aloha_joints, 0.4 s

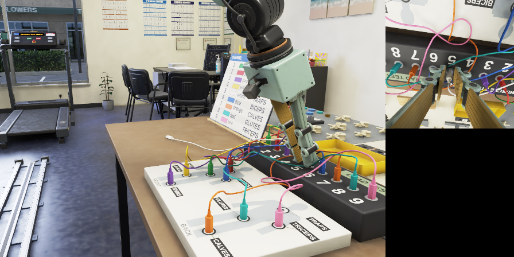R joints 36 59 78 33 27 -64, 932 -548 874, 42 0 -91, 0 100 0, 21. Torso joints 164. Base. Camera 454 -1122 1117, 33 91 -25, 94 -34 0
[0.625, 1.026, 1.355, 0.582, 0.464, -1.114, 0.12, 0.164, 0.000, 0.000, 0.000]

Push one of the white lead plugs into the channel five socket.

[0.629, 1.000, 1.377, 0.579, 0.470, -1.115, 0.12, 0.164, 0.000, 0.000, 0.000]
